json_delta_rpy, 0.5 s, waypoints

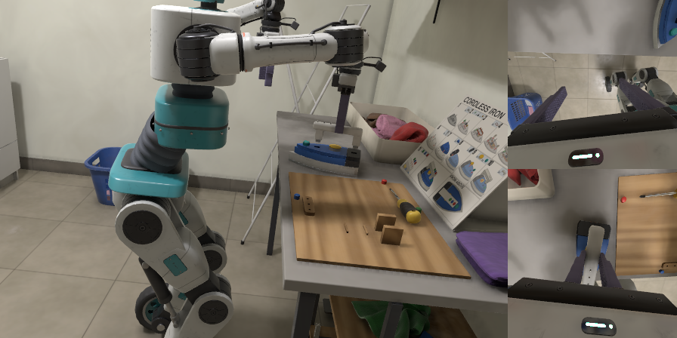R 487 33 134, 0 0 -100, -38 -93 0, 31. L 299 356 211, 0 0 -100, 0 -100 0, 128. Base. Camera 30 -1151 451, 16 92 -36, 99 -13 10

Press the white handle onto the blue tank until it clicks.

{"right": {"position": {"x": 0.4, "y": 2.6, "z": -6.5}, "rotation": {"roll": 0.2, "pitch": -0.2, "yaw": 0.3}, "grip": 0.16}, "left": {"position": {"x": 0.0, "y": -0.2, "z": 0.2}, "rotation": {"roll": -0.1, "pitch": 0.0, "yaw": 0.0}}, "base": {"forward": 0.0, "left": -0.1, "turn_left": 0.0}}
